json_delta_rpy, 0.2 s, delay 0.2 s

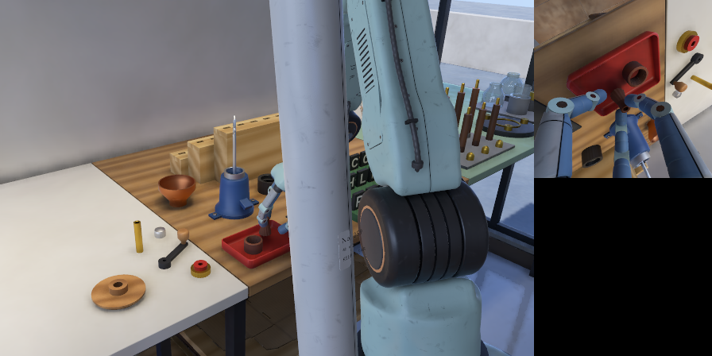R 359 -103 57, 37 28 -89, 71 53 47, 25, tips 0 -35 147, 13 4 148, -13 4 147. Base. Camera -306 468 552, 69 -59 -42, -64 -77 3

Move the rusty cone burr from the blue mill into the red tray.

{"arm": {"position": {"x": 0.7, "y": 0.1, "z": -6.9}, "rotation": {"roll": 0.4, "pitch": -0.3, "yaw": -0.5}, "grip": 0.07}}
